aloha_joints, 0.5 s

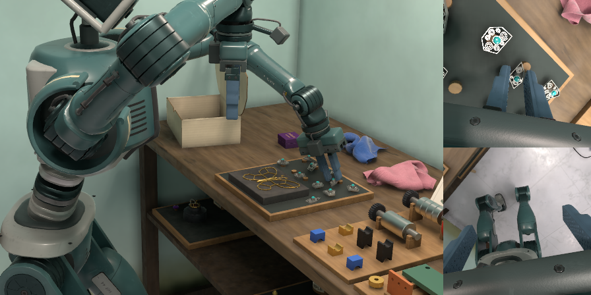R joints 139 41 -100 113 -47 97 -109, 323 -141 1171, 0 0 -100, 0 -100 0, 110. L joints 99 48 -119 91 -102 53 -70, 568 281 860, 36 1 -93, 81 -51 30, 19. Torso joints 369. Base. Camera 354 -1452 1567, -4 94 -35, 100 4 1
[1.724, 0.829, -2.081, 1.595, -1.780, 0.924, -1.224, 0.17, 2.431, 0.713, -1.749, 1.970, -0.825, 1.692, -1.898, 1.00, 0.369, 0.000, 0.000, 0.000]

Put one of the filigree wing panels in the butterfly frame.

[1.718, 0.826, -2.081, 1.587, -1.781, 0.919, -1.225, 0.06, 2.432, 0.713, -1.749, 1.970, -0.825, 1.692, -1.898, 1.00, 0.369, 0.000, 0.000, 0.000]
